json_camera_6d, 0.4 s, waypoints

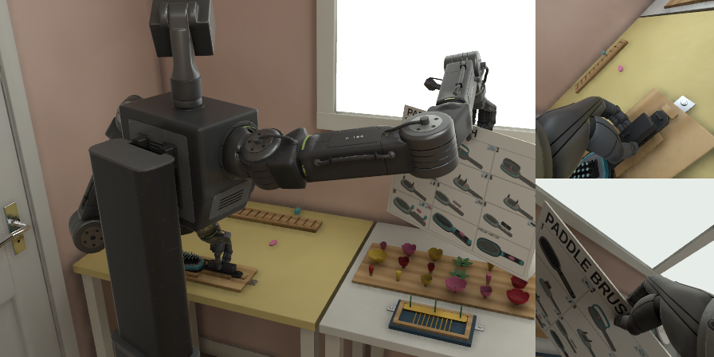R 474 -103 1379, 4 91 40, 68 -32 66, 0, tips 12 30 105, 16 42 105, 4 41 103, -11 38 102, -23 41 92. L -133 249 1730, -2 96 29, -40 26 -88, 21, tips 13 -22 104, 20 -56 105, 6 -56 105, -8 -35 47, -18 -35 43. Base. Camera 1758, -4 -92 -40
{"right": {"position": [0.474, -0.103, 1.379], "rotation": [-0.731, -0.246, 0.636, 0.681, -0.320, 0.659], "gripper": 0.000, "thumb": [0.012, 0.030, 0.105], "index": [0.016, 0.042, 0.105], "middle": [0.004, 0.041, 0.103], "ring": [-0.011, 0.038, 0.102], "little": [-0.023, 0.041, 0.092]}, "left": {"position": [-0.133, 0.249, 1.730], "rotation": [0.917, 0.131, -0.377, -0.399, 0.256, -0.881], "gripper": 0.021, "thumb": [0.013, -0.022, 0.104], "index": [0.020, -0.056, 0.105], "middle": [0.006, -0.056, 0.105], "ring": [-0.008, -0.035, 0.047], "little": [-0.018, -0.035, 0.043]}, "base": [0.000, 0.000, 0.000]}

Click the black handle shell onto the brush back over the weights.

{"right": {"position": [0.473, -0.104, 1.379], "rotation": [-0.731, -0.248, 0.635, 0.681, -0.314, 0.661], "gripper": 0.000, "thumb": [0.012, 0.045, 0.098], "index": [0.016, 0.032, 0.102], "middle": [0.003, 0.040, 0.102], "ring": [-0.010, 0.035, 0.101], "little": [-0.023, 0.041, 0.092]}, "left": {"position": [-0.135, 0.252, 1.727], "rotation": [0.916, 0.129, -0.379, -0.400, 0.346, -0.849], "gripper": 0.006, "thumb": [0.014, -0.039, 0.099], "index": [0.019, -0.048, 0.103], "middle": [0.005, -0.048, 0.102], "ring": [-0.009, -0.034, 0.048], "little": [-0.018, -0.035, 0.043]}, "base": [0.000, 0.000, 0.001]}
